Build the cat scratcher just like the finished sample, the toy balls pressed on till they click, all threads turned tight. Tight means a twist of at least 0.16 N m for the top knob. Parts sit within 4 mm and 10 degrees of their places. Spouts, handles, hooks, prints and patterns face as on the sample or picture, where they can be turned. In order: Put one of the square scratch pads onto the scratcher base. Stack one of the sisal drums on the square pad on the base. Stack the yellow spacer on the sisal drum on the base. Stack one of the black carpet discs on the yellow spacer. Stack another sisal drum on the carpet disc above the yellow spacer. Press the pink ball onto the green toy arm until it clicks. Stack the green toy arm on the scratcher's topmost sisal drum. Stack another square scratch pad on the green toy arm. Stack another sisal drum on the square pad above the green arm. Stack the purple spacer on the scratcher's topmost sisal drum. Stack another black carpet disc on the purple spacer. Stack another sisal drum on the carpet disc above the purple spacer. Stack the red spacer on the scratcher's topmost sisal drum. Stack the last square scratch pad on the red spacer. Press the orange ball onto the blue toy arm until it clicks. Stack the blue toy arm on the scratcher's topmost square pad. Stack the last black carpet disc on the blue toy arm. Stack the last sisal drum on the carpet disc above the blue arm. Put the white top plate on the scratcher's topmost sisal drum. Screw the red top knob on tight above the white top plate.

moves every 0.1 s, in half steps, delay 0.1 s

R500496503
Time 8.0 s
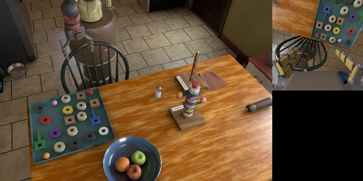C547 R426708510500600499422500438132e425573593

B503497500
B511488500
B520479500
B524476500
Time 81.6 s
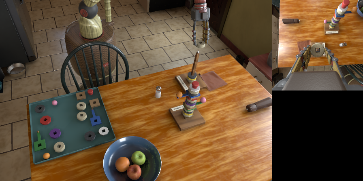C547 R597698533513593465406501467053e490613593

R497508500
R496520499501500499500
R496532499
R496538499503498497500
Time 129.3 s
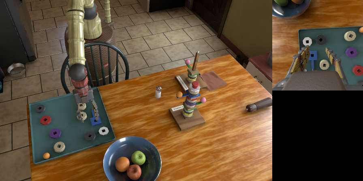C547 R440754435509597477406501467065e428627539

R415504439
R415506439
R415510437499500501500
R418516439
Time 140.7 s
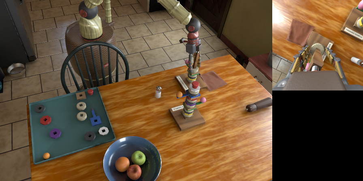C547 R597746531519597484435500424070e498630582

hold
hold
R488488508
R478476518
R462458530
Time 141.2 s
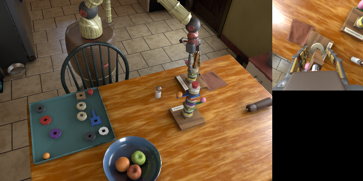C547 R596745532519597484435500424070e498629583

R445450537
R423456522
R408472498
R402490468501498501500
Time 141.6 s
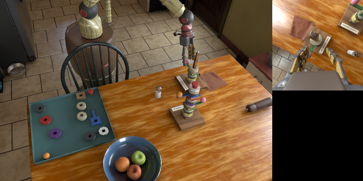C547 R585737538519597484435500424070e488618588

R404506451501496501500
R405510444501494501500
R404510446501494501500
R404506446500494503500
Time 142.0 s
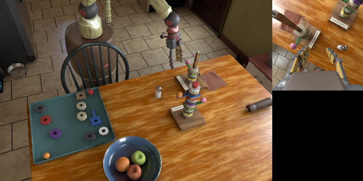C547 R564737529520597485437501422070e476612585

R402508447500492503500
R405508447500490503500
R404510446500492503500
R404510446500492503500
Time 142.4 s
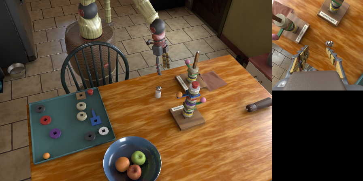C547 R541740515520597487443501418070e464609580

R402510447501492501500
R405506447500492500500
R405508447499492501500
R404510446500492503500
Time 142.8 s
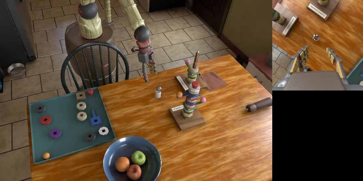C547 R520742503520597489448501414070e455609574

R405510444500490503500
R405508444499490501500
R405508447499492501500
R405508447500492503500
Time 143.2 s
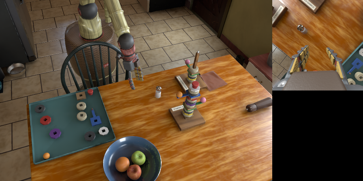C547 R502745492520597491454501411070e449610569

R405510447500492503500
R407510445499492501500
R405508447499492501500
R405508447500492503500
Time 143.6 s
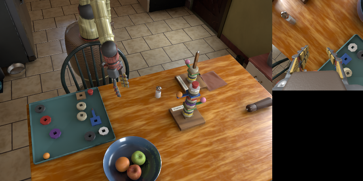C547 R482748480520598492460501408070e441613562

R407508445499492504500
R408510447499492504500
R407508448499492501500
R407508448499492501500
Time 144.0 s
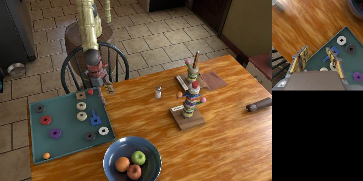C547 R461750468519598494466501406070e433617553

R407508448499492501500
R408508447500492503500
R408508447499490504500
R408510447497490503500
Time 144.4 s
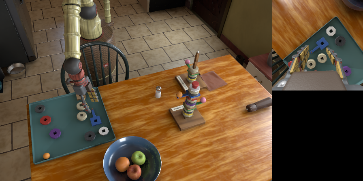C547 R438753454519598496473501404070e422625542

R407508448499492501500
R407508448499492501500
R408508447497492503500
R409514448497494503500
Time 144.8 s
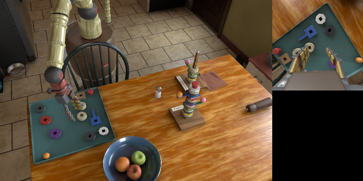C547 R417756442518598497480501402070e412635533

R411518449499496501500
R417526455
R429530460499498501500
R451524474
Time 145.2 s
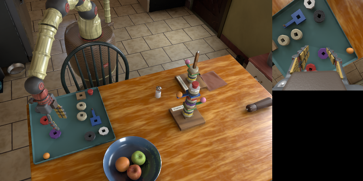C547 R398761431518598498483501401070e402649525

R471512485
R488502495
hold
hold
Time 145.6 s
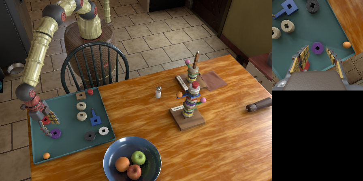C547 R392764427518598498484500401070e400652523

hold
hold
R502496504
R505496507
hold
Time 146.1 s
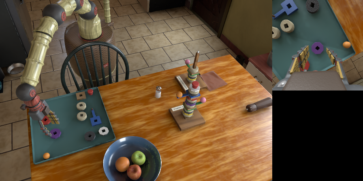C547 R392765427517598497484500401070e400652523

hold
hold
R499508501
R499520501500498500500
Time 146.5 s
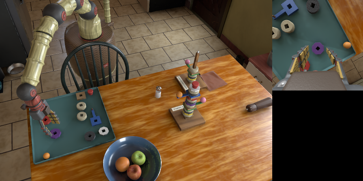C547 R393765428517598497484500401070e400652524

R497532503
R499536501500498500460
R500532503499500501460
R502524504497500500460
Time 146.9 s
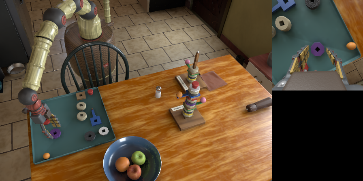C547 R392773427517598498485501401070e400656522

R502510504
R500500503500500500460
R499496501500500500490
R500496503500500500490
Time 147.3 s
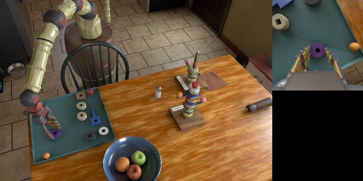C547 R392775428517598497485500401058e400658521

R500496503500500500490
hold
hold
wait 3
R500482503
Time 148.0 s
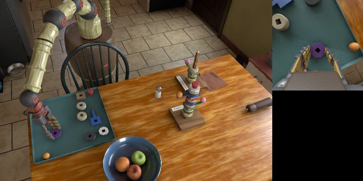C547 R392775428517598498485500401057e400658521

R500466503
R502438504
R509418508
R526404516500502500500
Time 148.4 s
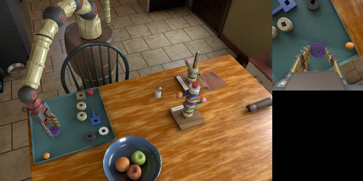C547 R393764428517598497485500401057e401651524

R545406525
R567422536
R582442544503502500500
R592456548501504499500
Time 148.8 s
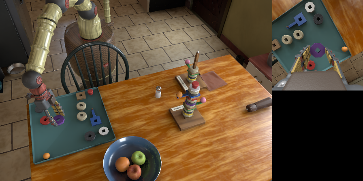C547 R404749434517599497484499401057e406639530

R595464547501506499500
R595468550
R595468550500504500500
R595468550500504500500
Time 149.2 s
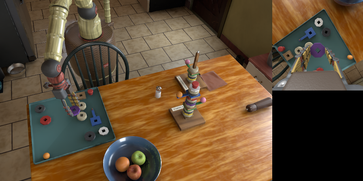C547 R424742444517599496480500402057e416627539

R595466550501504499500
R596468549501504499500
R596468549501504499500
R595468550501504499500
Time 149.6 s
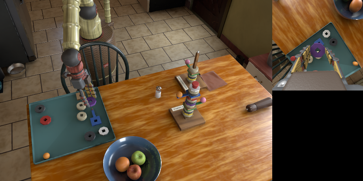C547 R446736454517599495476499403057e426618549

R595468550
R595466550501504499500
R595468550501504499500
R595468550500504500500
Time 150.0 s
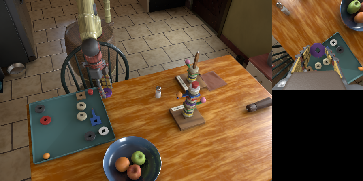C547 R466729465517598495473500404057e434612558

R595468547500504500500
R595466547500504497500
R595468550500504497500
R595468550501504499500
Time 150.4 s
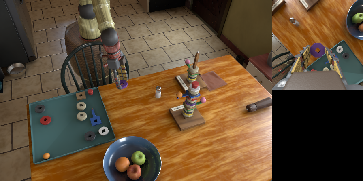C547 R487723475517598494470499405057e441607566

R593468549501504499500
R595468547501504499500
R595468547501504499500
R595466547499504499500
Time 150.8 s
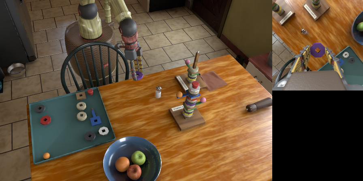C547 R509717485516598494467500406057e448605572

R592468548499504499500
R593468549501504499500
R592468548501504499500
R593468546501504499500
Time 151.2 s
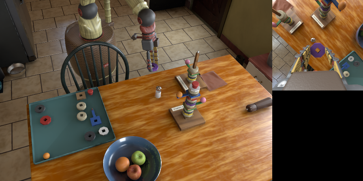C547 R532709497516598493463499407057e457604578

R592468548500504497500
R592468548500504497500
R592470548
R592474548501504499500
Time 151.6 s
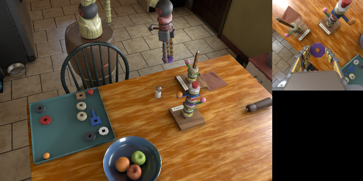C547 R551704506516598492461499408057e463605580

R593476546
R595480547500504500500
R595480547499504499500
R595486550
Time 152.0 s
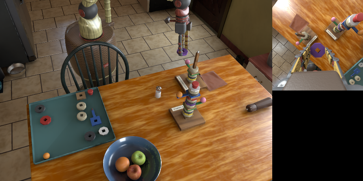C547 R572700517515598492458499409057e475609581

R593488549500502497500
R586492545
R578492538
R555496528
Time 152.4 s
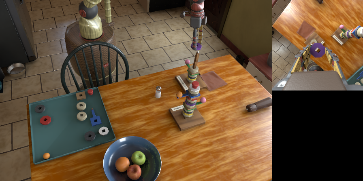C547 R593698527515598492457499410057e487616582

R531496520
R510494509
hold
hold
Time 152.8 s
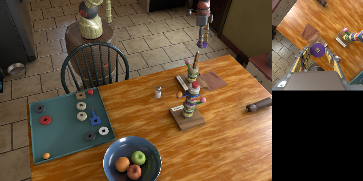C547 R599698531516598492457499410057e493620583

hold
hold
hold
R494496500
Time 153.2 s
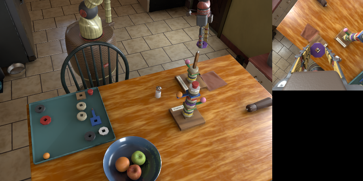C547 R599698530516598492457500410057e493620583

R493496499
hold
R496496499
hold
hold
